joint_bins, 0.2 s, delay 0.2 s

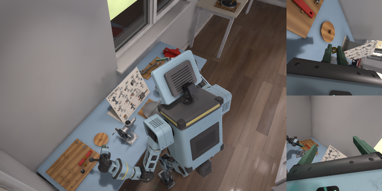R joints 98 16 -29 131 -120 75 10, 391 21 553, 46 89 -7, 82 -39 41, 110. L joints 3 22 74 116 -97 95 17, 269 577 140, 80 -22 -56, 38 -53 76, 16. Torso joints 441. Base. Camera -404 634 1561, 52 -32 -80, -54 -84 -1

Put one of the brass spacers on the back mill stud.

128 128 128 128 128 128 128 255 131 123 132 131 143 129 154 0 128 128 128 128
